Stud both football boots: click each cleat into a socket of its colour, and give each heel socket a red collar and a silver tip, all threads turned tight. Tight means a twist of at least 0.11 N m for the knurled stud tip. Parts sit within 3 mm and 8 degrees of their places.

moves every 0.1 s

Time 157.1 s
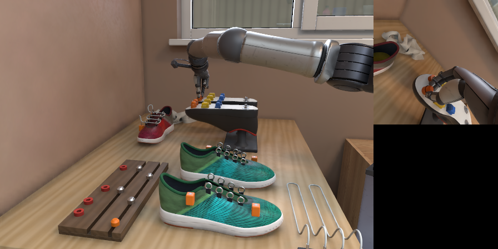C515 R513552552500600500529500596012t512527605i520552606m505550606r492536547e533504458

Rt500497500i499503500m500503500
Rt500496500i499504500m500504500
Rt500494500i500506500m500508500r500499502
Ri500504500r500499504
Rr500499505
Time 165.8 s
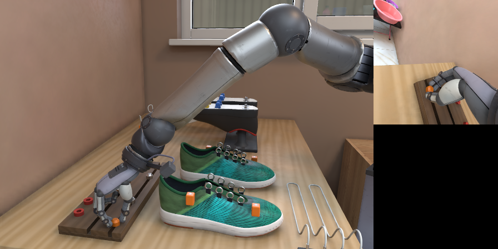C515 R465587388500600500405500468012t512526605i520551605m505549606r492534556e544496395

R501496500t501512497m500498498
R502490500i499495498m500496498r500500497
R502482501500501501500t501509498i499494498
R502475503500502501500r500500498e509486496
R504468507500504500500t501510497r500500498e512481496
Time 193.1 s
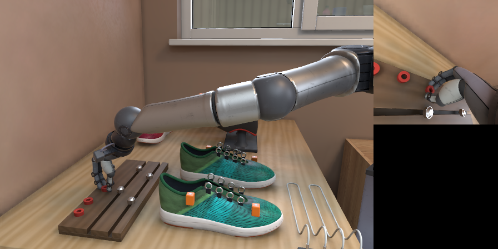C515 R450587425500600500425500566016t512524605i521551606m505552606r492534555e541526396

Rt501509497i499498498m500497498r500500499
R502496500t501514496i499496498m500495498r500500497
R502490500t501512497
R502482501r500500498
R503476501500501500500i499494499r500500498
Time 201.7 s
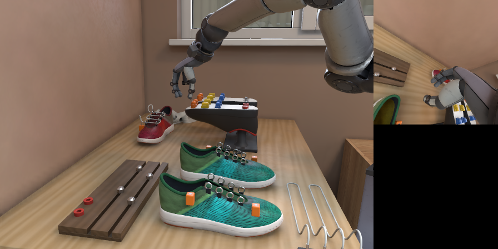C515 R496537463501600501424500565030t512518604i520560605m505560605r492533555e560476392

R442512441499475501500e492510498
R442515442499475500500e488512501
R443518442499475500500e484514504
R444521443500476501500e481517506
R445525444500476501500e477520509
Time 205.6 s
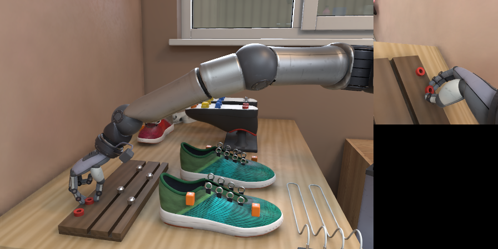C515 R445587410500600500401500483015t512523605i520552606m506551606r492533555e534513405

Rt501507498i499497499
R501495500t501507498i500496499r500500498
R501489500r500500498
R502482501500501500500r500500498
R504476502501502500500t500507498m499497499r500500498
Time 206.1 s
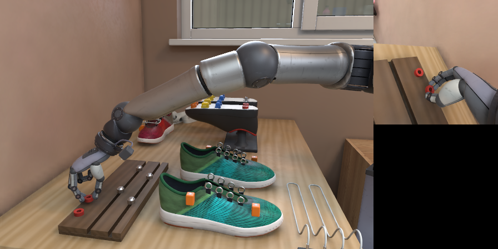C515 R445584410500600499401500483014t513525604i520552605m506551605r492534551e535511405

R506469506501504500500t501508498i499495499m499496499r500500498
R510462509500507500500r500500498e510474488
R516454516500510500500t501509498i499494498r500501498e514466486
R524448525500514500500e519461483
R532445536500517500500m500496498r500501499e523457484
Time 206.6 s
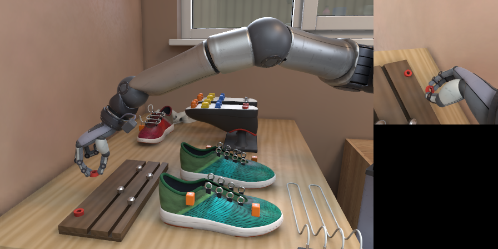C515 R448571413500600500400500492013t513525604i521551605m505550605r492534548e539499400

R540446545500519500500t501510497r500501499e526457486
R546451551500520500500i498495498m500495498e527459489
R551456556501521500500r500501499e526463493
R553463558500521500500e524467496
R555468560500521499500e520472499
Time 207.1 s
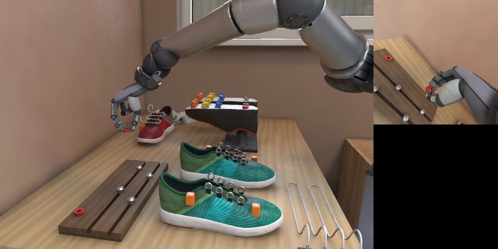C515 R464551433499600500402499519013t513525604i520551605m505550605r492536547e550483396

R555472561500521499500e517476502
R556476562501521499500e514479505
R556479563501521500500e510482508
R557482563501521500500e507483511
R557485564500521500500e503485515
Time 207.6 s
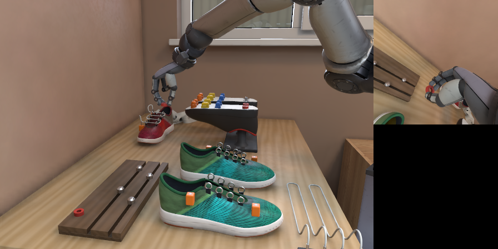C515 R485541459499600500412499547013t513525604i520551605m505550605r492536547e556473399

R558488564500520499500e500486519
R558490564500520499500t500510497e497487523
R558492563500520499500e494488527
R557494563500521499500e492489531
R557495563501521500500e491491535
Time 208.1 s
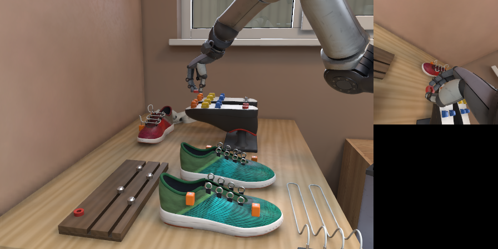C515 R510536488500600499431500572013t512525604i520551605m505550605r492536547e555467409

R557497564501521500500e490492540
R558500564501521500500e490494545
R558502564500521500500e490497549
R557504563500521499500e491500553
R557507563501521499500e492503556
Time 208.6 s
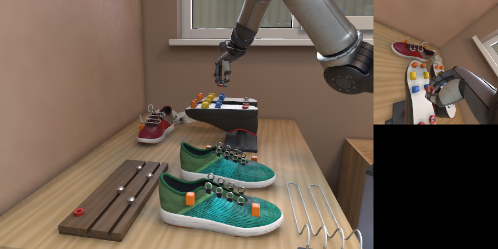C515 R533536516499600499455500589013t512525604i520551605m505550605r492536547e551465427

R556510562501520499500e493506559
R553514558501519500500e496510559
R548518552501516500500e498512556
R538521541501513500500e501513548
R528524530
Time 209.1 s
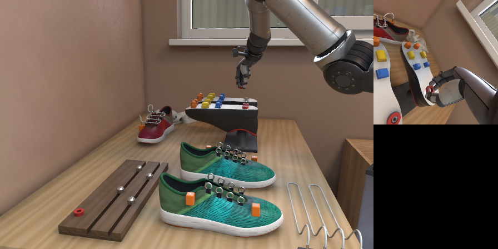C515 R553542540500600500479500598013t512525604i520551605m505550605r492536547e549468450

R518521518500505500500t499510498
R509513509500502500500
hold
R500501499
hold
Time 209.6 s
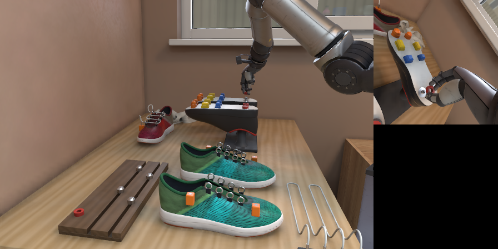C515 R557548545500600499483500599013t511525604i520551605m505550605r492536547e550470458

hold
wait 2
R500499498
Rt501511497i499495499
R500499498
hold
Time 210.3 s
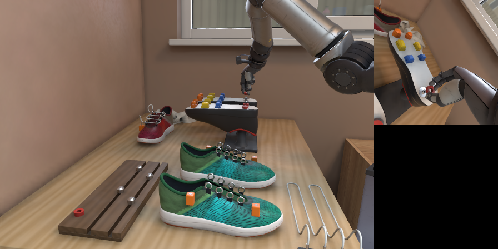C515 R557548544500600500483500599013t511525604i520551605m505550605r492536547e550470457

hold
R499504498e497504501
R499509498e495507502
R499513498e493509503
R500512498e493509504
R501511499e495507504
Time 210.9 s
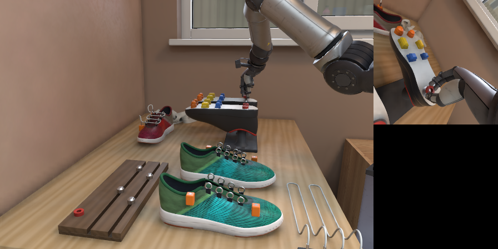C515 R557551544500600500483500599013t511525604i520551605m505550605r492536547e548472458

R501509499t502511496i499494498
hold
hold
hold
hold
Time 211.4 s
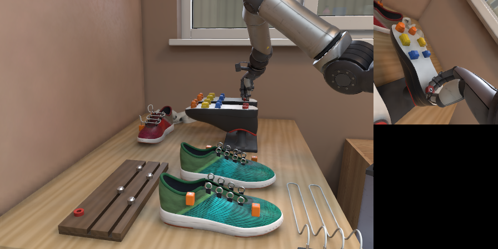C515 R557554544500600500483500599013t512526604i520551605m505551605r492536547e547473459

Rt501507498i499496499m500496498
Rt500502499i500498499m500498499
Rt500499500i500501500m500501500
Rt500498500i500502500m500502500
Rt500497500i500503500m500504500
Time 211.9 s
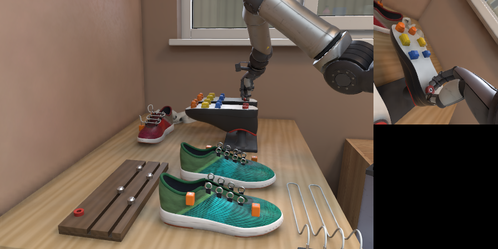C515 R557554544500600500483500599016t511524604i520553605m504552605r492536547e547473459

Rt500496500i500504500m500504500
Rt501495500i500507500m500508500r500499504
Rt501497501m500506500r500498505
Rr500498506
Rm501501500r500499505
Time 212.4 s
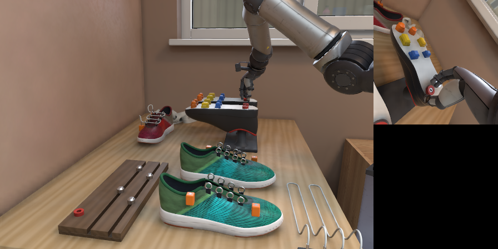C515 R557554544500600500483500599029t512518605i520560605m505560605r492534552e547473459

hold
hold
R500497499
R500494499
R500488499
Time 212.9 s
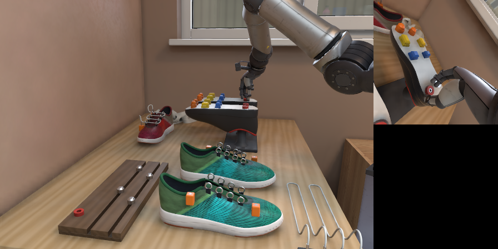C515 R557554544500600499483500599029t512518605i520560605m505560605r492534555e547473459

R499483497
R492474488501498500500
R483468477501496500500
R470467461500491500500
R459471448500487500500e498488442
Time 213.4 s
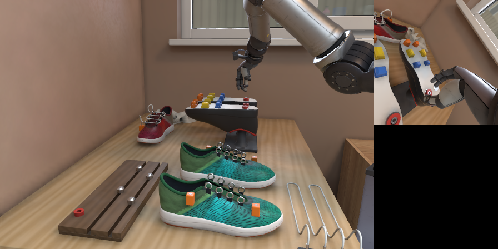C515 R551542536500600500477500597029t512518605i520560605m505560605r492534555e547470449

R452478439500483500500e500491437
R449483435500482500500
R448487434500481500500
R448490434499481500500e509501440
R448493434499481500500e510505444
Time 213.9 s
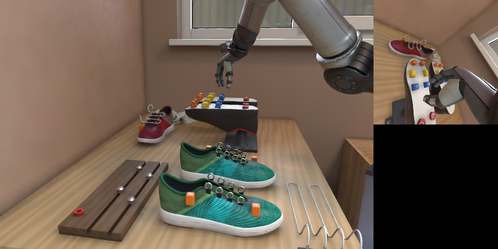C515 R532537513500600501456499590029t512518605i520560605m505560605r492534555e549467423

R448496434499481500500e511509448
R447498434500481500500e512510452
R447499433500481500500e513511456
R447500434500480500500e513512461
R448502434499480500500e512513466
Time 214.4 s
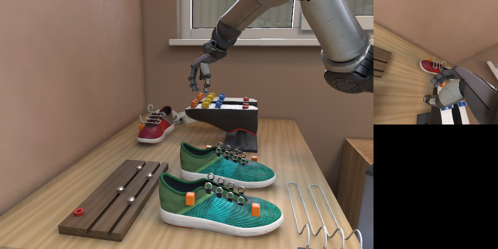C515 R511536485500600501433500574029t512518605i520560605m505560605r492534555e555471403

R448504434499481500500e510514471
R448505434499481500500e508515475
R448507434500481501500e505515479
R448509434500481501500e502516483
R448511434500481501500e499516486
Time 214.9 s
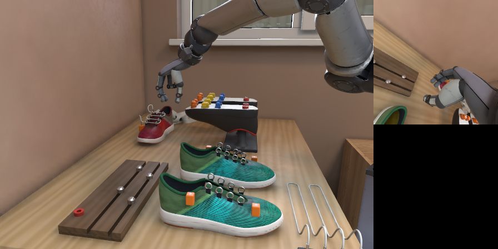C515 R488539455500600501414500551029t512518605i520560605m505560605r492534555e558478392

R449513435499481500500e495518490
R449515435499481500500e491519494
R449518436499481500500e488520497
R450521436500481501500e485522500
R451524437500481501500e482525502
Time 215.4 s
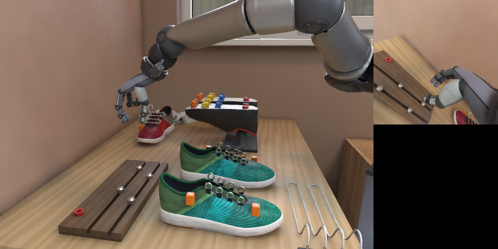C515 R467546428501600500404501526029t512518605i520560605m505560605r492534555e554486389

R452528439500481501500e478529506
R453533441499481501500e474534510
R455541445499481501500
R459547449499481501500
R467550459500484501500
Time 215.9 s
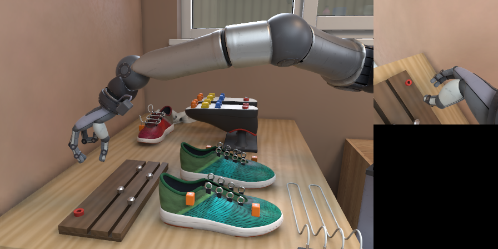C515 R449562404501600500400501500029t512518605i520560605m505560605r492534555e544500393

R476550470500487501500
R485546482500491501500
R492539491
R496525497499497501500
hold
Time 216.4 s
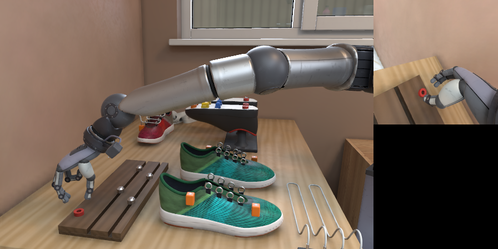C515 R443579397500600500401500489029t512518605i520560605m505560605r492534555e538514399

hold
hold
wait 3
R502499501
hold
hold
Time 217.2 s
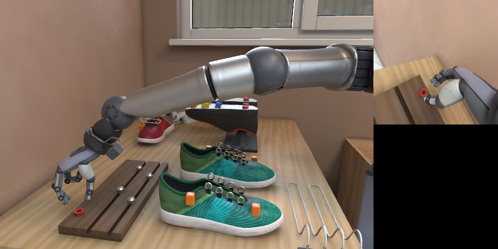C515 R443579397500600500401500489029t512518605i520560605m505560605r492534555e537514400

R502498500
hold
hold
hold
R501505501
R501512501
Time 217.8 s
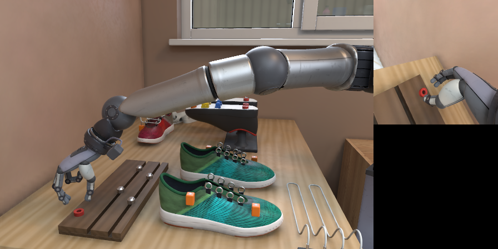C515 R443580398500600500401500489029t512518605i520560605m505560605r492534555e537514400

R502517501
R502517501e499514502
R502513500
R501508500t500506500i500495500m500496500
R501505500i500494500m500495500
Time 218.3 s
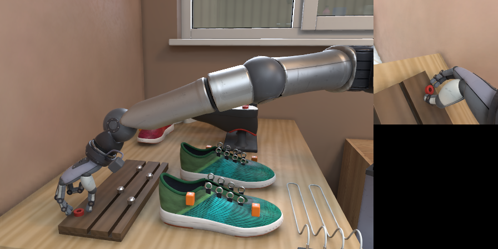C515 R443586398500600500401500489024t512521605i520558606m505558605r492534555e537519400

R501502500t500506500i500494500m500495500
Rt500505500i500494500m500495500
Rt500505500i500494500m500495500
Rt500501500i500499500m500495500
Rm500494500
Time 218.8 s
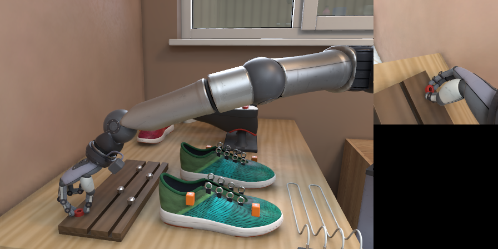C515 R443587398500600500401500489015t512525605i521553606m506552606r492534555e537519401

Rt501506498i499495499m500499499
Rt501511497i499493498m500498498r500500499
R501496500t501514496i499492498m499497498r500500497
R501490500
R502482501501501500500m500496498r500500498
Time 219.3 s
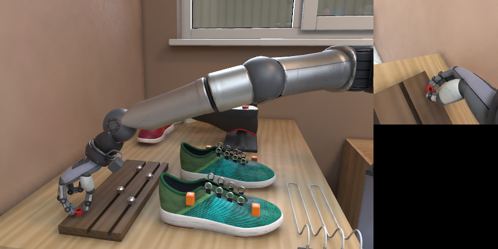C515 R443585398500600500401500489013t511527605i521552606m505551605r492534552e537519401

R504475503501502500500t503512497r500500498
R507467507500504500500i498492497m500495498r500500498
R510461512500507500500r500500498
R517454520500510500500t502513496r500500498e515466482
R524448530500513500500r500501498e521461480
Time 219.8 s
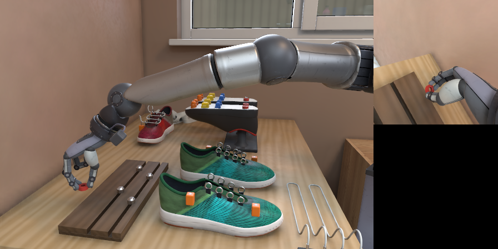C515 R446571402500600500400500497013t512526605i521552606m505551605r492534549e540509396

R533446540500516500500t502514496
R540447550500518500500
R546453557501519500500i498491497r500501499e525459488
R549459561501519500500e523464492
R551464563500519500500e521469495
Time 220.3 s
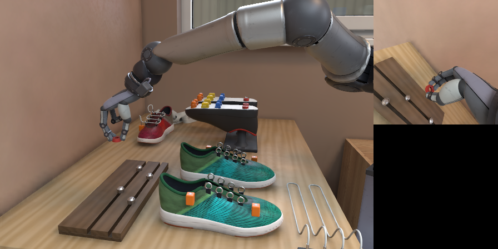C515 R460553421499600500402499520012t512526605i521552606m505551605r492535548e550491390

R552469565500519500500e517473499
R553473566500520499500
R553477567500520499500
R554480567501519499500e507479510
R554482568501519500500e503481513
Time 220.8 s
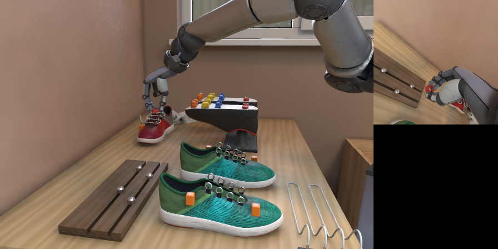C515 R483542452500600500412500548012t511526605i521552606m505551605r492535548e556480392

R554484568501519500500e499484516
R554486568500520500500e496484521
R554489568500519499500e493485525
R555491568500519499500e491485530
R555493568500519499500e489486534
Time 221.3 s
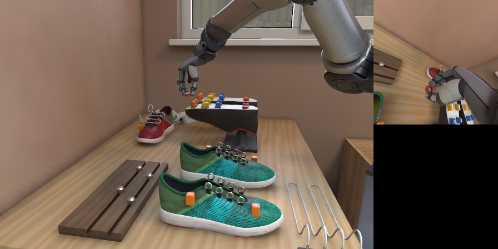C515 R504537480500600500428500570012t511526605i521552606m505551605r492535548e555473400

R555494568501519500500e488487538
R555495568501520500500e487489543
R554497568501519500500e487492547
R554499568500519499500e487494552
R554501568500519499500e488497556
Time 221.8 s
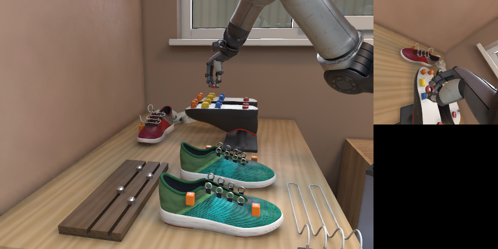C515 R525536509500600500449500586012t511526605i521552606m505551605r492535548e549468418

R554502568500519500500e490500559
R555505567501520500500e492504561
R554507567501519500500e494508563
R554510566501519500500e496513565
R550514563501518500500
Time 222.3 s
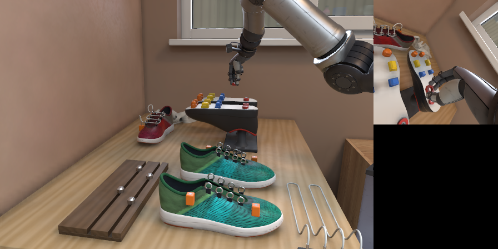C515 R547538538500600499475500597012t511526605i521552606m505551605r492535548e546470444

R545517556501516500500
R536521545501512500500
R527523533501508500500
R517521520
R509513510t504514496r500501499
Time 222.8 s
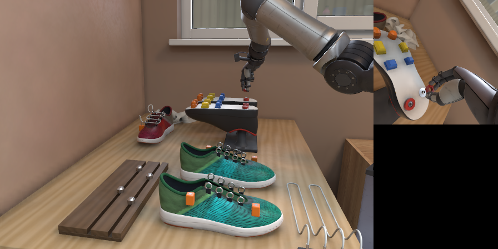C515 R559547554500600500489500599012t511526605i521552606m505551605r492536547e547477463

hold
hold
hold
hold
hold
R500499498
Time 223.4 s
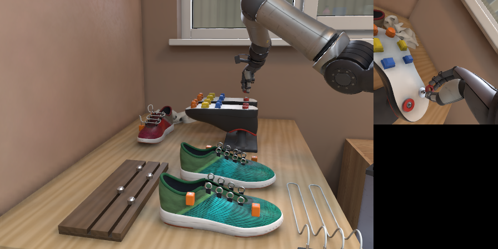C515 R559548555500600500489500599013t513526605i521552606m505551605r492536547e547477465

R499499497
Rt502514496m500497499
hold
hold
hold
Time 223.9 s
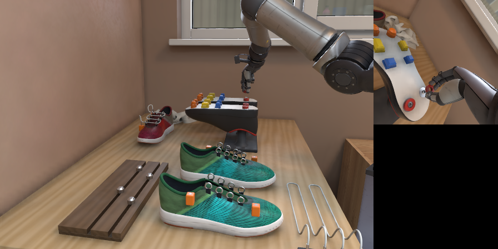C515 R559548555500600500489500599013t512526605i521552606m505551605r492536547e547477464

R501505498
R502510498
R502513498e498507504
R501512499e495510504
R501510499e494512503
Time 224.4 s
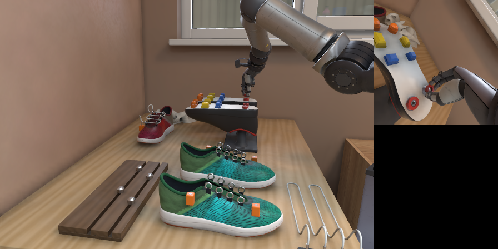C515 R559552555500600500489500599013t512526605i521552606m505551605r492536547e547478465

R501509499e494511503
hold
hold
R500500498
hold
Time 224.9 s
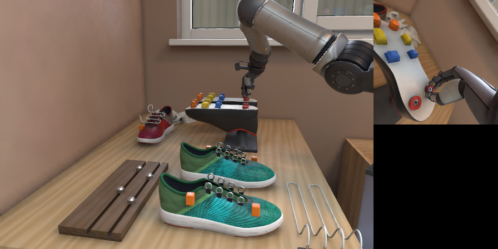C515 R560554554500600500489500599013t512526605i521552606m505551605r492536547e545481466

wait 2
Rt501507498i499495499m500498499
Rt501500500i500499500m500499500
Rt500498500i500501500m500501500
Rt500497500i500503500m500503500
Rt500497500i500504500m500504500
Rt500493500i500507500m500508500r500499502
Rt501495500m500506500r500499504
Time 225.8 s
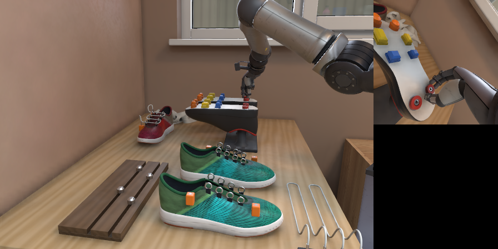C515 R559554554500600500489500599023t512521605i521557606m505556605r492536547e545481466

Ri499503500r500499504
Rr500499505
Rr500499504
Ri500500499r500499504
hold
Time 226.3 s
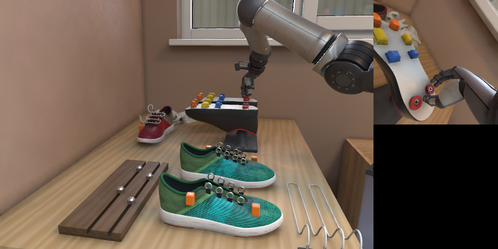C515 R559554554500600500489500599029t513518605i520560606m505560605r492534554e545481466

hold
hold
R500497499
R500494499
R500488499
R499482498t500502500
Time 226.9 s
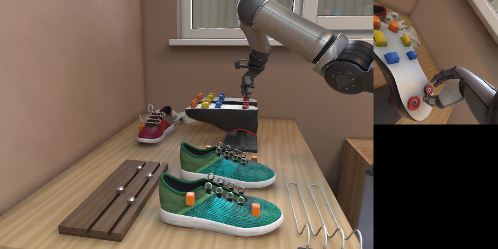C515 R559553554500600500489500599030t513518605i520560605m505560605r492534555e545481465

R493473491500498500500t500501500i500499500m500499500
R483466481500496500500
R470465467500491500500
R457468455500487500500
R449475446500483500500e495484444
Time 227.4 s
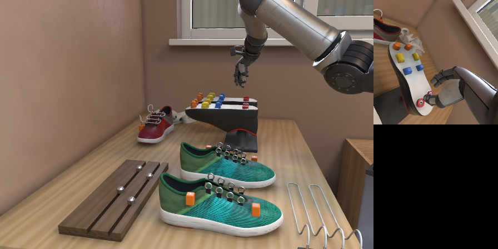C515 R549540544499600500479499598028t513519605i520560605m505559605r492534555e544475454

R445482442500482499500
R444488440499481499500
R443492440499481500500e501495446
R443496440499481500500e503498450
R443499440500481500500e504501453
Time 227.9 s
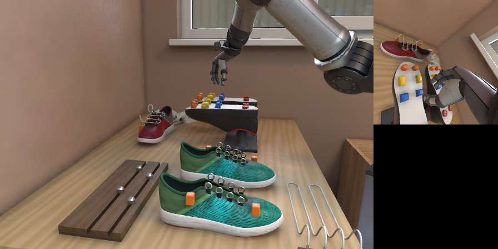C515 R527536519500600500454500589028t513519605i520559605m505559605r492534555e544471430

R443502441500481500500e505503456
R443505441500481500500e505505461
R443508441499481501500e505507465
R443511441499481501500e504509469
R444514441499481500500e502510473
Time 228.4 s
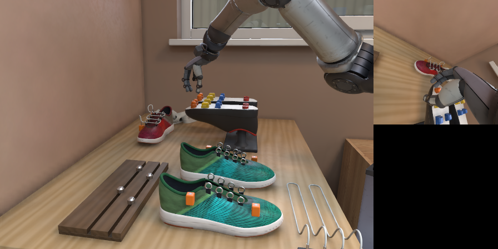C515 R503539495500600500432500573028t513519605i520559605m505559605r492534555e546474414

R445517442500481500500e501512477
R446522443500481500500e498513482
R447527444500480501500e496516486
R448532446500480501500e492518491
R451538448500481501500e489521495
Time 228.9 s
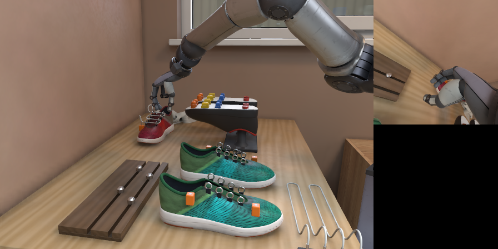C515 R481549471500600501414500551028t513519605i520559605m505559605r492534555e546480406

R455546453499481500500e486523500
R461552458499482500500e483527504
R470555467499484500500
R479553477500487501500
R488547486500491501500
